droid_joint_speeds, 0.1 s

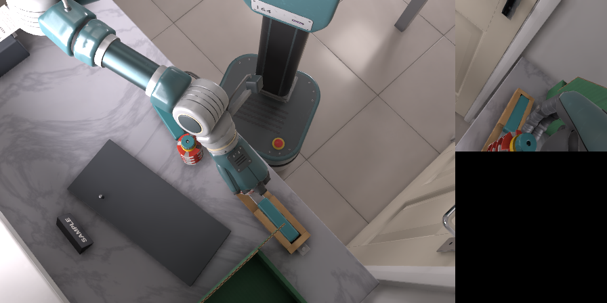R joints 108 32 -102 118 -92 46 -155, 434 83 138, -1 1 -100, 43 90 1, 20, tips 15 29 124, 24 65 125, 6 64 125, -10 40 64, -21 39 58. Torso joints 636. Camera 609 119 981, -23 -11 -97, -40 92 -1

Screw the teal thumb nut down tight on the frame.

[0.19, -0.20, -0.11, 0.31, -0.99, 0.55, 2.22, 0.95, 0.000, 0.000, 0.000, 0.000, 0.000, 0.000, 0.000, 0.000, 0.000, 0.000, 0.001, -0.016, 0.005, -0.007, -0.012, 0.000]
